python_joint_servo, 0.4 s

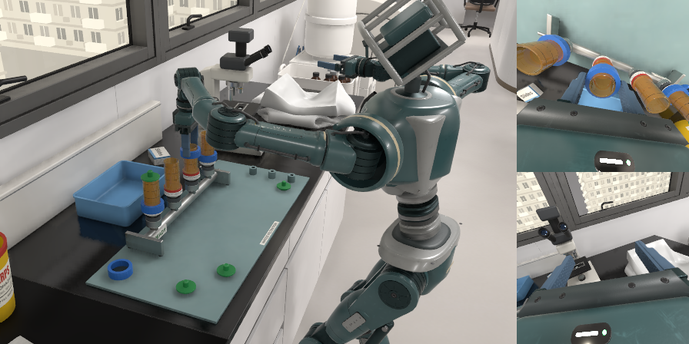R joints 71 103 -69 127 3 -24 -88, 492 -427 1195, 100 1 -1, 1 -100 1, 110. L joints 100 35 -93 69 -83 95 -123, 571 235 1050, 1 -1 -100, -39 92 -1, 59. Torso joints 403. Base. Camera -373 1225 1662, 51 -73 -45, -81 -59 3
right.servo_j([1.231, 1.800, -1.212, 2.215, 0.044, -0.422, -1.538])
right.gripper.move(0.110)
left.servo_j([1.753, 0.605, -1.627, 1.200, -1.442, 1.657, -2.138])
left.gripper.move(0.059)
torso.move(0.403)
base.move(0.000, 0.000, 0.000)

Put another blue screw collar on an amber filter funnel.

left.servo_j([1.683, 0.619, -1.643, 1.231, -1.476, 1.581, -2.126])
left.gripper.move(0.049)
